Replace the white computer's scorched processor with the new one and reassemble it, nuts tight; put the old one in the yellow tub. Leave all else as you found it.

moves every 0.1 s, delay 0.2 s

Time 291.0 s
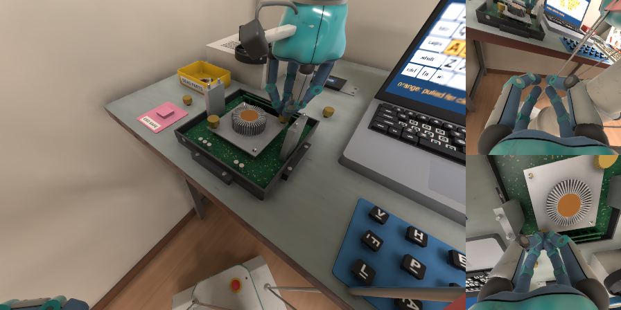C550 R521539309501600501522499598001t500493625i507500624m500507624r494500624e578444324 L468549243581527552541411481013t500514623i513500624m500487624r487500623e387515157 E479550

hold
hold
hold
R500502500
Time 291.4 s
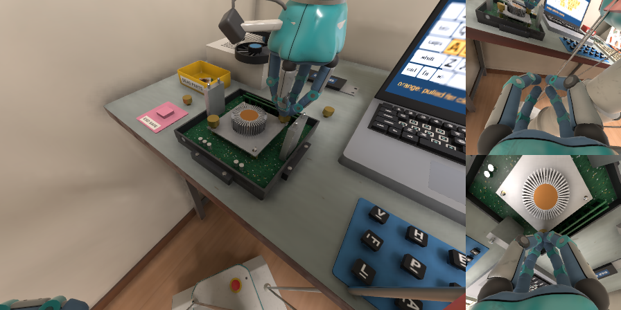C550 R521539309501600501561499580001t500493624i507500624m500507624r494500624e578445324 L468549243581527552541411481013t500514623i513500624m500487624r487500623e387515157 E479550

R500497500499497500500
R500496500500477500500
R501496500501456501500
R501498499500447501500e499495499
R500499500500446500500
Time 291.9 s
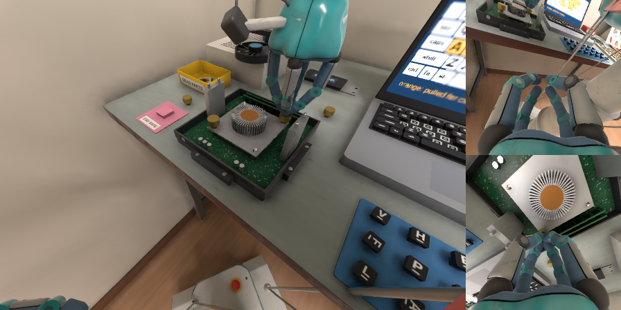C550 R522538309501600500540499592001t500493625i507500624m500507625r494500625e579445324 L468549243581527552541411481013t500514623i513500624m500487624r487500623e387515157 E479550

R499499500500445500500
R500499500500445500500e497495499
R501499500501445500500
R500498499501445500500
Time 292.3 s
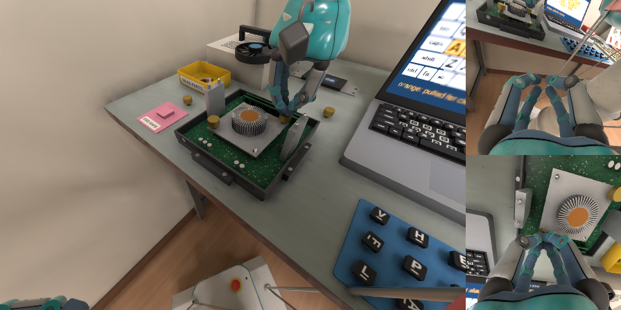C550 R522539308500600500460500592001t500493625i507500624m500507625r494500625e578443324 L468549243581527552541411481013t500514623i513500624m500487624r487500623e387515157 E479550

R500499499500445500500
R501499500500445500500e497495499
R501499500500445500500r508500496
R500499499500445500500i492500496
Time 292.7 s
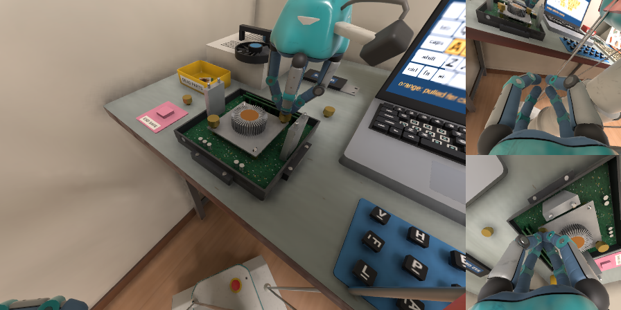C550 R522538308499600500405499532001t500493625i507500624m500507625r494500625e578442323 L468549243581527552541411481013t500514623i513500624m500487624r487500623e387515157 E479550

R500499499500445500500m500492496
R500499500501445500500t500505497e495496499
R500499500501445500500
R500499499500445500500
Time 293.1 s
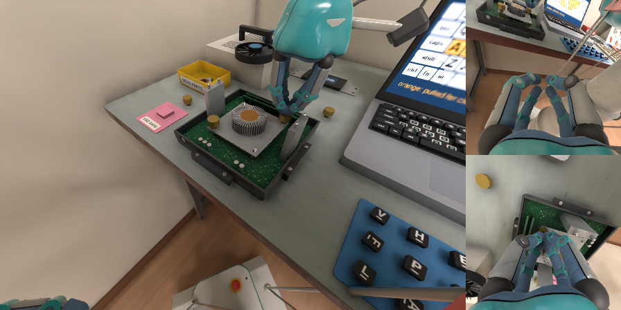C550 R522538308499600500412499452001t500493625i507500624m500507625r494500625e577440323 L468549243581527552541411481013t500514623i513500624m500487624r487500623e387515157 E479550

R500499500500445500500t500505497e495496499
R500499500500445500500
R500499500501445500500
R501499499501445500500t500505497r507500496
